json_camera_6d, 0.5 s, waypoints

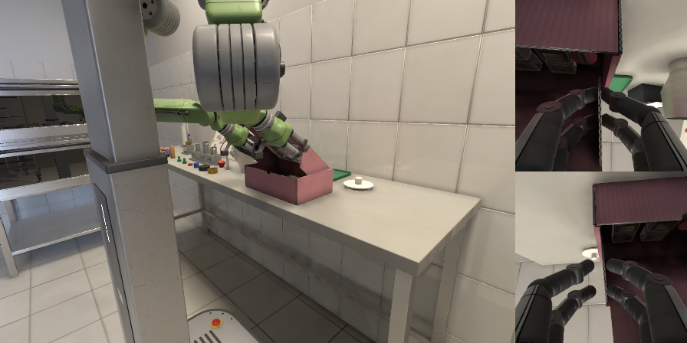R 115 -54 773, 63 46 62, -60 -21 77, 14, tips 18 -15 146, 18 14 147, -18 15 147, -18 -15 146. L -5 -75 993, 62 46 64, -65 -14 74, 0, tips 18 5 147, 18 -9 146, -18 -7 146, -18 6 146. Base. Camera 315, -4 -97 -26
{"right": {"position": [0.115, -0.054, 0.773], "rotation": [-0.483, 0.863, -0.147, -0.605, -0.207, 0.769], "gripper": 0.014, "thumb": [0.018, -0.015, 0.146], "index": [0.018, 0.014, 0.147], "middle": [-0.018, 0.015, 0.147], "ring": [-0.018, -0.015, 0.146]}, "left": {"position": [-0.005, -0.075, 0.993], "rotation": [-0.432, 0.877, -0.211, -0.654, -0.143, 0.743], "gripper": 0.000, "thumb": [0.018, 0.005, 0.147], "index": [0.018, -0.009, 0.146], "middle": [-0.018, -0.007, 0.146], "ring": [-0.018, 0.006, 0.146]}, "base": [0.000, 0.000, 0.000]}

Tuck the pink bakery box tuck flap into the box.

{"right": {"position": [0.150, -0.050, 0.714], "rotation": [-0.646, 0.763, 0.021, -0.226, -0.218, 0.949], "gripper": 0.014, "thumb": [0.018, -0.016, 0.146], "index": [0.018, 0.014, 0.146], "middle": [-0.018, 0.015, 0.147], "ring": [-0.018, -0.015, 0.146]}, "left": {"position": [-0.005, -0.075, 0.993], "rotation": [-0.428, 0.879, -0.209, -0.654, -0.142, 0.743], "gripper": 0.000, "thumb": [0.018, -0.010, 0.139], "index": [0.018, 0.011, 0.136], "middle": [-0.018, 0.010, 0.137], "ring": [-0.018, -0.011, 0.137]}, "base": [0.000, 0.000, 0.000]}
